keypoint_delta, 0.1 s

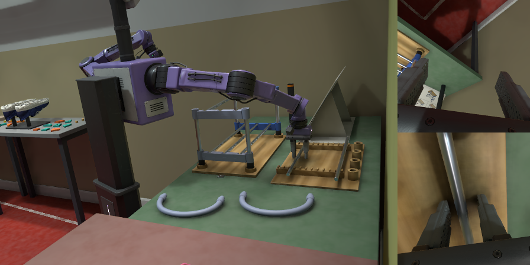R 358 529 1355, 0 100 0, -89 0 45, 38. L -216 171 1936, 38 92 5, -13 0 99, 94. Base. Camera 543, -3 27 96, 99 12 0

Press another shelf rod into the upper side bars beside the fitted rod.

R500500500499501500499501500 L500500500 B500500500
